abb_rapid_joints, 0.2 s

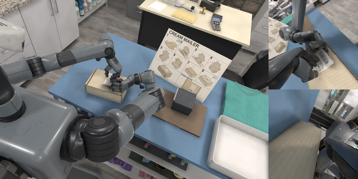R joints 66 35 -114 42 8 102 -36, 535 -70 953, 4 98 -21, -99 6 9, 11, tips 18 27 123, 25 65 126, 6 44 75, -13 40 66. L joints 57 13 -46 71 63 -86 -30, 581 -44 954, -8 32 -95, -7 94 32, 12, tips 17 -31 123, 25 -60 124, 6 -60 124, -14 -63 121. Torso joints 728. Base. Camera -105 -315 1767, 62 10 -78, 31 -94 12
T_ROB_R: MoveAbsJ [66.0,35.3,-113.9,41.7,8.4,101.7,-35.6], vmax, fine, tool0;
T_ROB_R: g_MoveTo 11.3;
T_ROB_R: Set_thumb [17.5,26.5,123.5];
T_ROB_R: Set_index [25.1,64.7,125.9];
T_ROB_R: Set_middle [5.6,43.9,74.7];
T_ROB_R: Set_ring [-13.1,40.2,66.3];
T_ROB_L: MoveAbsJ [57.4,13.2,-46.1,71.5,62.6,-86.4,-29.6], vmax, fine, tool0;
T_ROB_L: g_MoveTo 12.2;
T_ROB_L: Set_thumb [17.0,-31.4,123.5];
T_ROB_L: Set_index [24.7,-59.7,124.2];
T_ROB_L: Set_middle [5.6,-60.5,123.7];
T_ROB_L: Set_ring [-14.0,-62.9,120.7];
Set_torso [728.3];
Set_base [0.0,0.0,0.0];

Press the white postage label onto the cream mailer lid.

T_ROB_R: MoveAbsJ [66.7,35.5,-113.6,42.2,8.2,101.4,-35.9], vmax, fine, tool0;
T_ROB_R: g_MoveTo 17.9;
T_ROB_R: Set_thumb [6.4,17.8,123.4];
T_ROB_R: Set_index [24.2,59.3,124.6];
T_ROB_R: Set_middle [5.6,44.0,74.9];
T_ROB_R: Set_ring [-13.3,39.9,66.0];
T_ROB_L: MoveAbsJ [57.4,12.4,-47.2,69.9,62.5,-86.2,-30.0], vmax, fine, tool0;
T_ROB_L: g_MoveTo 23.9;
T_ROB_L: Set_thumb [16.3,-30.9,123.8];
T_ROB_L: Set_index [25.6,-75.2,126.9];
T_ROB_L: Set_middle [5.6,-68.5,126.7];
T_ROB_L: Set_ring [-14.0,-65.9,121.7];
